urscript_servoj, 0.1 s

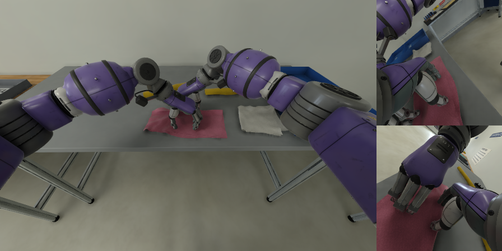R joints 111 15 -77 51 109 -70 -60, 621 5 883, 0 3 -100, 0 100 3, 55, tips 15 12 125, 21 82 125, 4 82 126, -13 83 121. L joints 106 32 -75 87 101 -66 -41, 529 12 884, -1 -2 -100, 0 100 -2, 54, tips 15 -12 124, 21 -81 125, 4 -82 125, -13 -82 121. Torso joints 359. Base. Head 0 46. Camera 187 0 1239, 70 0 -72, 0 -100 0
servoj([1.9417, 0.2648, -1.3454, 0.8987, 1.8992, -1.2299, -1.0487]) # right
rq_move(110) # right
set_thumb([0.015, 0.012, 0.125]) # right
set_index([0.021, 0.082, 0.125]) # right
set_middle([0.004, 0.082, 0.126]) # right
set_ring([-0.013, 0.083, 0.121]) # right
servoj([1.8550, 0.5525, -1.3176, 1.5224, 1.7614, -1.1498, -0.7149]) # left
rq_move(111) # left
set_thumb([0.015, -0.012, 0.124]) # left
set_index([0.021, -0.081, 0.125]) # left
set_middle([0.004, -0.082, 0.125]) # left
set_ring([-0.013, -0.082, 0.121]) # left
set_torso([0.359])
set_base([0.000, 0.000, 0.0000])
set_head([0.0000, 0.8003])

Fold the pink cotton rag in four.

servoj([1.9329, 0.2611, -1.3458, 0.8938, 1.8949, -1.2219, -1.0546]) # right
servoj([1.8578, 0.5551, -1.3413, 1.5199, 1.7692, -1.1295, -0.7255]) # left
rq_move(109) # left
set_middle([0.004, -0.081, 0.125]) # left
set_ring([-0.013, -0.083, 0.122]) # left
set_torso([0.358])
set_head([0.0000, 0.7979])
